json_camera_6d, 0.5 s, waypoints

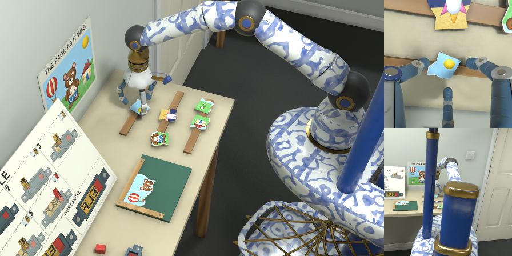R -169 -81 1621, -6 69 72, -65 52 -56, 69, tips 0 -43 146, 37 21 146, -37 21 146. Camera 1164, 5 -69 -72
{"arm": {"position": [-0.169, -0.081, 1.621], "rotation": [0.760, 0.499, -0.417, -0.648, 0.521, -0.556], "gripper": 0.069, "thumb": [0.000, -0.043, 0.146], "index": [0.037, 0.021, 0.146], "middle": [-0.037, 0.021, 0.146]}}

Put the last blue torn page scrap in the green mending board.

{"arm": {"position": [-0.170, -0.064, 1.637], "rotation": [0.760, 0.499, -0.417, -0.648, 0.523, -0.554], "gripper": 0.069, "thumb": [0.000, -0.043, 0.146], "index": [0.037, 0.021, 0.146], "middle": [-0.037, 0.021, 0.146]}}
